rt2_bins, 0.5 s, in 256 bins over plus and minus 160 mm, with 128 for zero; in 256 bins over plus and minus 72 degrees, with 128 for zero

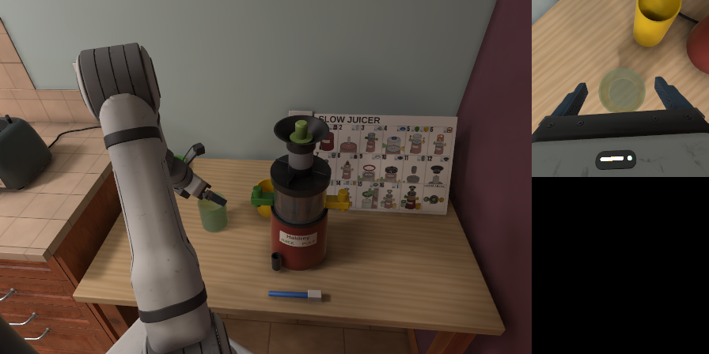R 485 339 129, 56 -14 -82, -24 -97 0, 104. Base. Camera -56 -226 816, 64 43 -64, 53 -85 -4

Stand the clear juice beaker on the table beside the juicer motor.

0 128 127 91 128 128 127 36 128 128 128
